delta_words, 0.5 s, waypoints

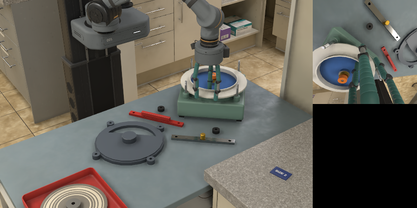R 160 881 1478, -1 100 0, -29 0 -96, 66. Base. Camera 993, -2 53 85, 100 3 0

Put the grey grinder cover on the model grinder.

R left 6 up 63 near 3 cw 4
